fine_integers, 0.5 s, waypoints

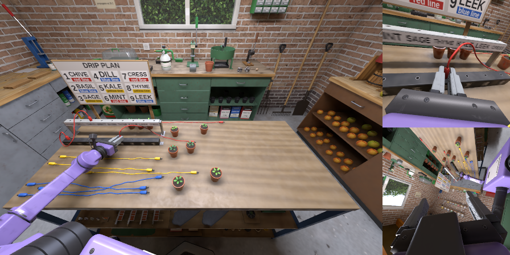R 311 -366 562, 37 78 -51, -89 14 -44, 94. L 516 561 57, 96 1 -26, 2 -100 0, 14. Base. Head 15 42. Camera 131 22 606, 72 19 -67, 26 -97 0
31123,-36627,56152,-15624,14364,3554,9400,51630,56149,5650,-24896,-190,-19010,1363,0,0,0,2634,7340

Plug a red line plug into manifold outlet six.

31101,-36680,56124,-15620,14360,3556,9400,51660,56055,5737,-24874,-180,-19032,2963,22,4,5,2630,7340
